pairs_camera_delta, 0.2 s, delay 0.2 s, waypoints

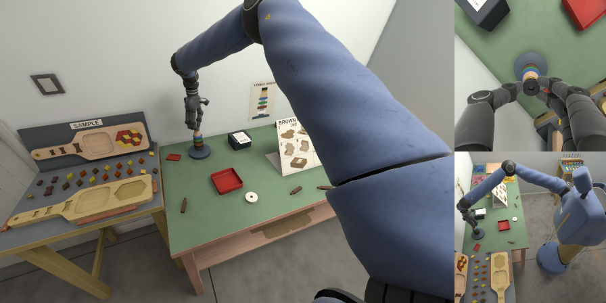R -173 -148 974, 0 78 63, -33 60 -73, 23, tips 0 -24 176, 15 21 178, -15 22 178. Base. Head -17 39. Camera 700, 0 -77 -63

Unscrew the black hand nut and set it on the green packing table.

position x=-1 y=+3 z=+1 rotation rx=+0.2 ry=-19.2 rz=-15.6 grip=-14 thumb thumb_x=+0 thumb_y=+12 thumb_z=-4 index index_x=+0 index_y=-9 index_z=-3 middle middle_x=+0 middle_y=-7 middle_z=-2 | base forward=+0 left=+0 turn_left=+0.0 | head pan=-0.1 tilt=-1.0
